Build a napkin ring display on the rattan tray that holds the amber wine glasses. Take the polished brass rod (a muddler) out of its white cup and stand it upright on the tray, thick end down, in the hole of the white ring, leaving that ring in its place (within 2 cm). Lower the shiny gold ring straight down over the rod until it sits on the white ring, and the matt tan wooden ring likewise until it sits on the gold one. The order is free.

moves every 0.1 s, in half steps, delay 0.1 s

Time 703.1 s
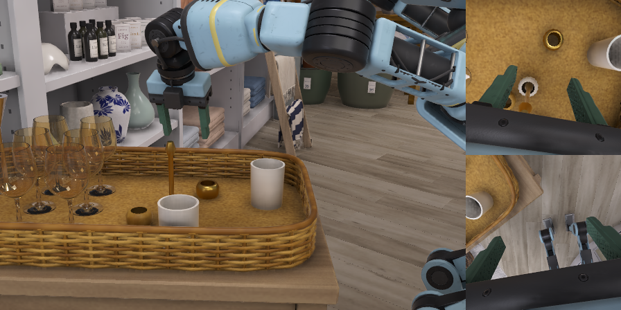C518 R545544570500600499544501590110e596509625 L475578514508594532597500475069e537521457

L535576561520482496500
L526578543514488498500
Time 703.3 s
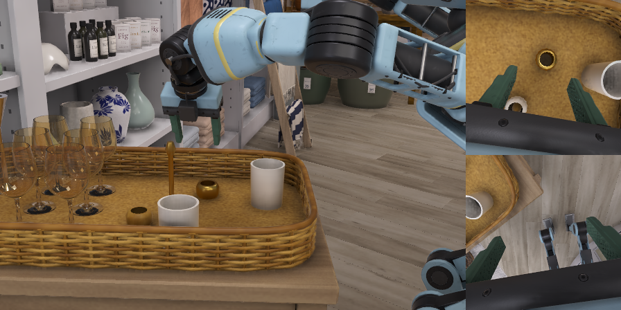C518 R545544570500600499544501590110e596509625 L481586525506590542599500485069e537523455

L515570525510494498500
L506552512
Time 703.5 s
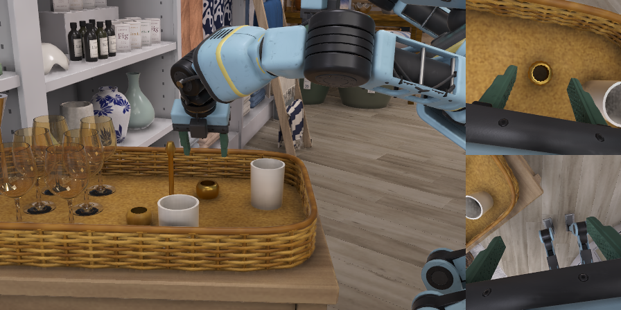C518 R545544570500600499544501590110e596509625 L484594530505588548599500490069e537527454

L501532503
L500514500
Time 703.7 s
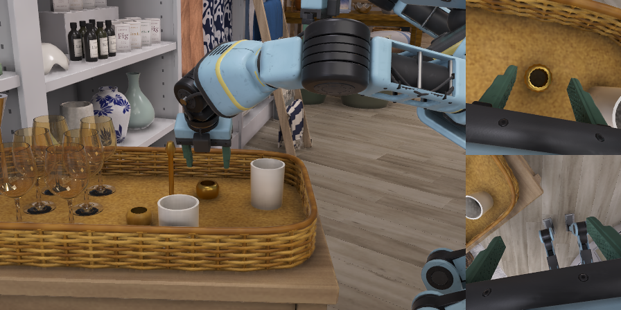C518 R545544570500600499544501590110e596509625 L485600531505587550600500491069e536529454

hold
hold
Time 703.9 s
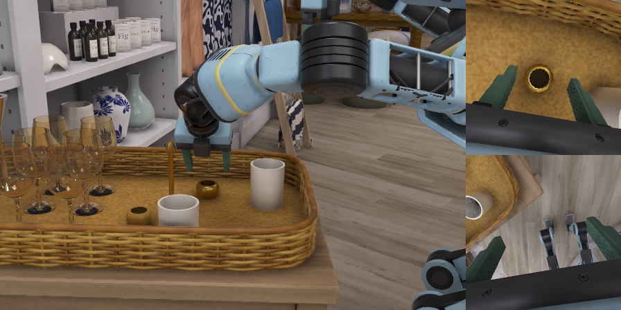C518 R545544570500600499544501590110e596509625 L485602531505587550600500490069e535530454

hold
L500510500
L497522501
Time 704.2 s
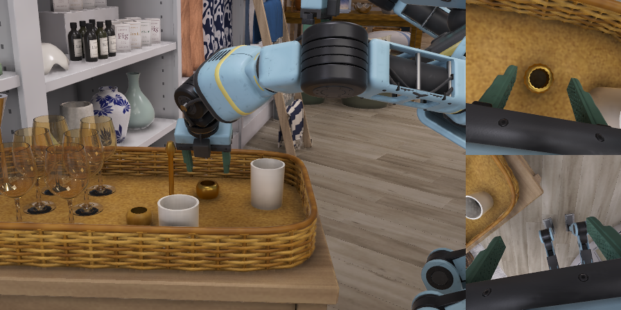C518 R545544570500600499544501590110e596509625 L485602531505587550600500490069e535530454

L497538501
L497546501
